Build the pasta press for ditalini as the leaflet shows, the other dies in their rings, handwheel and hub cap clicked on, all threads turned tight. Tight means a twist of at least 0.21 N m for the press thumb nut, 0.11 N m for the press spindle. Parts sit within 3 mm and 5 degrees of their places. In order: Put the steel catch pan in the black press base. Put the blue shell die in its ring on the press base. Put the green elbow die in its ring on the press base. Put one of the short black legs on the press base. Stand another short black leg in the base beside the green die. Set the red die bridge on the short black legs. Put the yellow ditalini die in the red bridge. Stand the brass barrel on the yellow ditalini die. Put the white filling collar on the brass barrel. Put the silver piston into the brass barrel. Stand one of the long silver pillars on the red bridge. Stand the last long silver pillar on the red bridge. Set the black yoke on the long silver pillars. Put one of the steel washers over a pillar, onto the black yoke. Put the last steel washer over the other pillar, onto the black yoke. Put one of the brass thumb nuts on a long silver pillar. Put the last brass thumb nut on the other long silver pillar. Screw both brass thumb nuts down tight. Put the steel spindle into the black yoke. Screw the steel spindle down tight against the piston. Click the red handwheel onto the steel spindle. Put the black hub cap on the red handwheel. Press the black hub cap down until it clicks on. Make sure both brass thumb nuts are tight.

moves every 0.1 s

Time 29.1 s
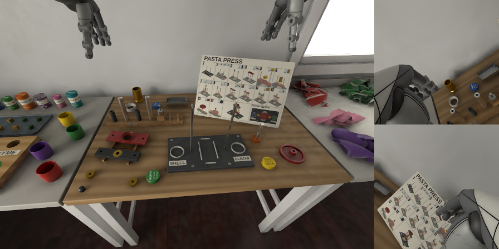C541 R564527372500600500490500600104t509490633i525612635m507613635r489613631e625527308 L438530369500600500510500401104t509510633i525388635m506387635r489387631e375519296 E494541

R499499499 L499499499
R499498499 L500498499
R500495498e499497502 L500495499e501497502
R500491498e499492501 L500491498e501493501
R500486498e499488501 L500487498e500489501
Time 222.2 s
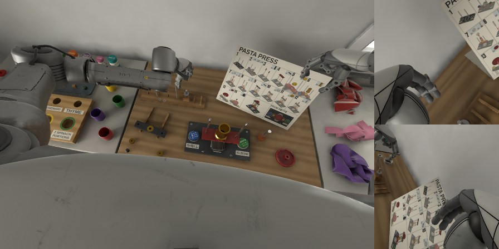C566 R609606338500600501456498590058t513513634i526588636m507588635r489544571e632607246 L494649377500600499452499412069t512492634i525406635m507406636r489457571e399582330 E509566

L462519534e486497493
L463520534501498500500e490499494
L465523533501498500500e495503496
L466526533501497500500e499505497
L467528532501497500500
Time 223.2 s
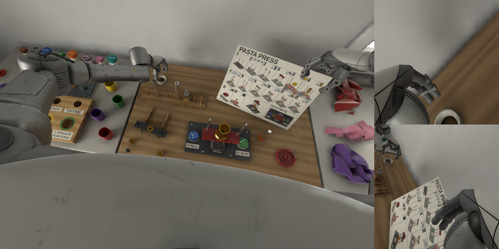C566 R609606338500600501456499590058t513513634i526588636m507588635r489544571e632607246 L461677411500600499459500409070t512492634i525406635m507406636r489457571e399586327 E509566

L492507507
hold
hold
hold
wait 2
L500499499
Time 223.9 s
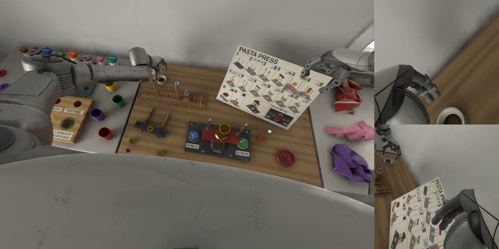C566 R609606338500600501456499590058t513513634i526588636m507588635r489544571e632607246 L460678412500600500459500409070t512492634i525406635m507406636r489457571e400588327 E509566

L501499499
hold
hold
hold
L499505499
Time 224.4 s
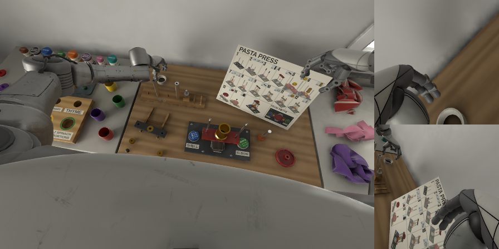C566 R609606338500600501456499590058t513513634i526588636m507588635r489544571e632607246 L461679412500600500459500409070t512492634i525406635m507406636r489457571e401588327 E509566

L498511499
L498518499
L499520499
L500518499
L500512499t500497500i500502500m500502500
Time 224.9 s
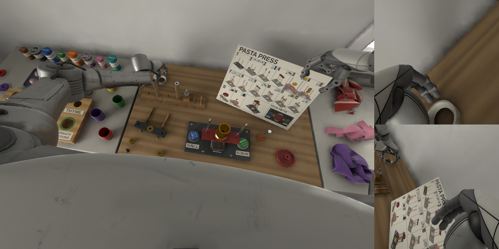C566 R609606338500600501456499590058t513513634i526588636m507588635r489544571e632607246 L460688412500600500459500409069t512492634i525406635m507406636r489457571e405593326 E509566

L499507498t501494500i500505500m500505500
L500503498
L500501499t501495500i500505500m500505500
Lt501496500i500505500m500505500
Lt501496500i500505500m500505500
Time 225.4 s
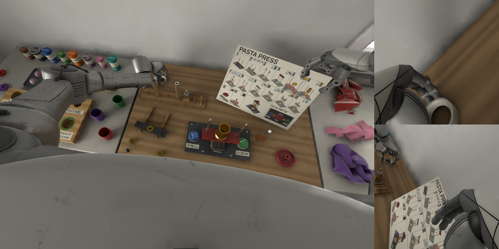C566 R609606338500600501456499590058t513513634i526588636m507588635r489544571e632607246 L460690412500600500459500409055t513485634i525414635m507413636r489457571e407595326 E509566

Lt500501500i500505500m500502500
Lt500497500i500501500m500502499
Lt501488499i500504500m500505499r500500498
L499499499t502479497i499507499m499509498r500500497
Rt500498501i499504501m500495498 Lt502477496i499510498m499510497r500500497
Rt498491501i496512501m499480488 Lt502478496i499512498m499513497r500500497
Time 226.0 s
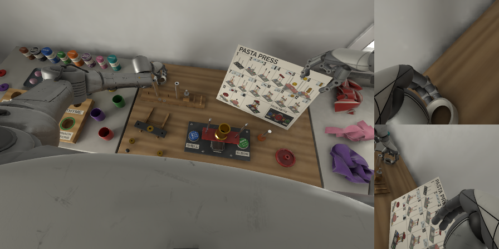C566 R609606338500600501456499590059t512513634i526589636m507587635r489544571e632607246 L460690412500600500459500409052t513483634i525415635m507414635r489457569e407595326 E509566

Rt497483501i494519500m499466469 Lt501478496r500500497
Rt497480499i493519498m500467455 Lt501478496r500500497
Rt498486498i494511497m502483462 Lt501478496r500499497
Rm501494478 Lt501478496r500499497
Rm500499491 Lt501478496r500499497
